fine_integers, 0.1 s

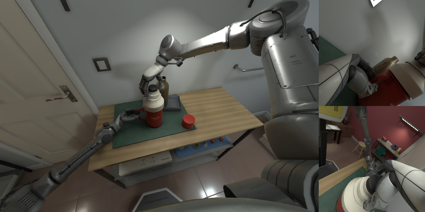R 599 -71 1133, -1 0 -100, -32 95 1, 70, tips 11 6 133, 25 92 135, 7 92 135, -11 85 131. L 602 35 963, 1 -100 0, -100 -1 0, 15, tips 16 -34 133, 25 -65 135, 7 -66 135, -11 -66 131. Base. Head -11 46. Camera 136 -15 1497, 68 -14 -72, -19 -98 0
59896,-7120,113329,5052,-30893,-82,7046,1127,555,13327,2481,9205,13538,703,9237,13547,-1135,8497,13121,60235,3476,96268,12178,-12080,12119,1520,1596,-3406,13283,2505,-6497,13526,695,-6593,13496,-1149,-6608,13092,0,0,0,-1958,7971

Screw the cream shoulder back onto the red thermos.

59248,-7413,115926,5055,-30910,-79,8576,1025,-112,13373,2485,10334,13540,653,10265,13550,-1135,10082,13124,60223,3505,96297,12175,-12086,12125,3206,1459,-2659,13374,2508,-7320,13530,697,-7387,13531,-1148,-7312,13097,1,-9,-2,-1950,7959
